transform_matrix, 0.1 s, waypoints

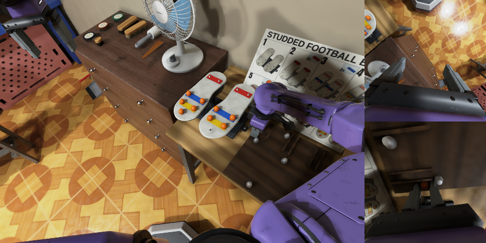R 461 -480 22, 0 0 -100, -75 67 0, 25. L 588 100 417, 0 0 -100, 0 100 0, 94. Base. Camera 111 -238 681, 56 5 -83, -10 -99 -13
right matrix: -0.666 -0.746 0.004 0.461 -0.746 0.666 0.003 -0.480 -0.005 -0.001 -1.000 0.022; gripper: 0.025
left matrix: -1.000 0.000 0.000 0.588 0.000 1.000 0.000 0.100 0.000 0.000 -1.000 0.417; gripper: 0.094
base: 0.000 0.000 0.000

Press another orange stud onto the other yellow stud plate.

right matrix: -0.666 -0.746 0.005 0.461 -0.746 0.666 0.003 -0.481 -0.006 -0.002 -1.000 0.022; gripper: 0.000
left matrix: -1.000 -0.001 0.000 0.588 -0.001 1.000 -0.001 0.100 0.000 -0.001 -1.000 0.417
